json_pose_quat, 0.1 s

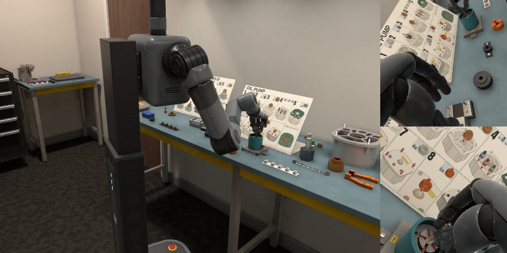R 545 -26 928, 11 6 -99, 94 32 12, 0, tips 16 38 123, 24 58 124, 6 52 123, -13 40 59. L 393 378 1039, 0 0 -100, -70 71 0, 35, tips 17 -21 124, 26 -72 125, 6 -72 125, -13 -41 67. Base. Camera -371 -1119 1443, 42 84 -34, 90 -44 1
{"right": {"position": [0.545, -0.026, 0.928], "rotation": [0.029, 0.579, 0.813, 0.055], "gripper": 0.000, "thumb": [0.016, 0.038, 0.123], "index": [0.024, 0.058, 0.124], "middle": [0.006, 0.052, 0.123], "ring": [-0.013, 0.040, 0.059]}, "left": {"position": [0.393, 0.378, 1.039], "rotation": [0.003, 0.378, -0.926, 0.001], "gripper": 0.035, "thumb": [0.017, -0.021, 0.124], "index": [0.026, -0.072, 0.125], "middle": [0.006, -0.072, 0.125], "ring": [-0.013, -0.041, 0.067]}, "base": [0.000, 0.000, 0.000]}

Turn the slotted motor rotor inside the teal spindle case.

{"right": {"position": [0.545, -0.025, 0.929], "rotation": [0.039, 0.674, 0.736, 0.048], "thumb": [0.018, 0.044, 0.122], "index": [0.024, 0.053, 0.123], "middle": [0.006, 0.051, 0.123], "ring": [-0.013, 0.041, 0.058]}, "left": {"position": [0.393, 0.378, 1.038]}}
